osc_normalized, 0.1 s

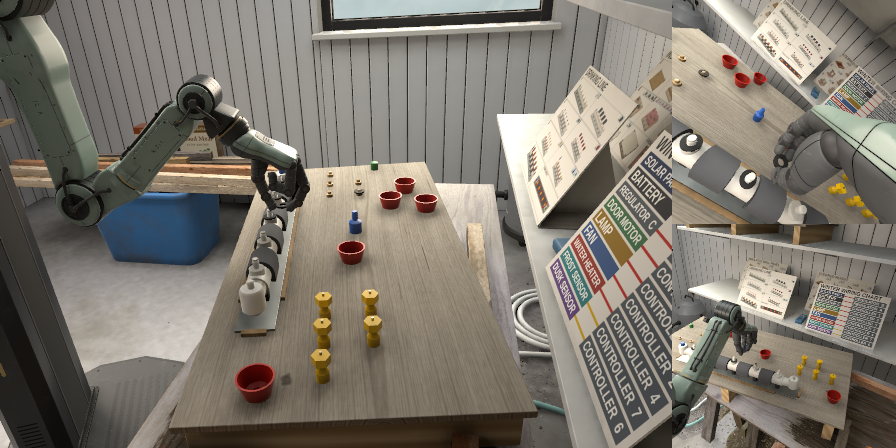R 496 -116 843, 1 1 -100, 97 -24 1, 20, tips 19 36 149, 31 75 150, 8 75 150, -13 50 71. Base. Camera 396 -1098 1264, 19 88 -44, 97 -24 -7

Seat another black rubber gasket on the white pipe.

[-0.090, -0.107, 0.001, 0.000, 0.000, 0.000, 0.91, 0.000, 0.000, 0.000, 0.000, 0.000, 0.000, 0.000, 0.000, 0.000, 0.000, 0.000, 0.000, 0.000, 0.000, 0.000]
